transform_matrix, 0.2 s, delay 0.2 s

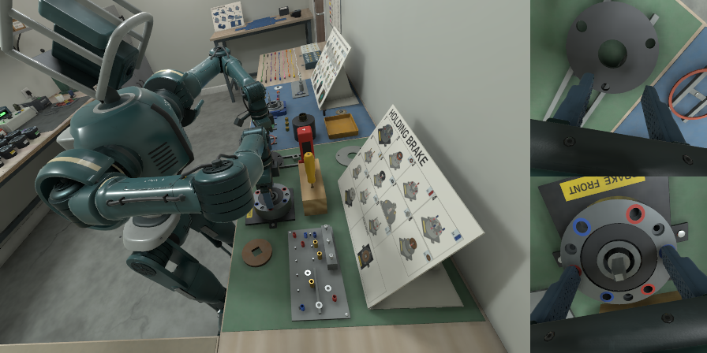R 339 42 64, 0 1 -100, -12 99 1, 90. L 296 290 88, 0 0 -100, -44 90 0, 53. Base. Camera 526 -527 637, -24 73 -64, 97 14 -20
right matrix: -0.993 -0.118 -0.001 0.339 -0.118 0.993 0.006 0.042 0.001 0.006 -1.000 0.064; gripper: 0.090
left matrix: -0.896 -0.445 -0.002 0.296 -0.445 0.896 0.000 0.290 0.002 0.002 -1.000 0.088; gripper: 0.053
base: 0.000 0.000 0.000

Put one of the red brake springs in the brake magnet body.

right matrix: -0.993 -0.118 -0.001 0.353 -0.118 0.993 0.006 0.020 0.000 0.006 -1.000 0.102; gripper: 0.050
left matrix: -0.896 -0.444 -0.002 0.296 -0.444 0.896 0.001 0.290 0.002 0.001 -1.000 0.088
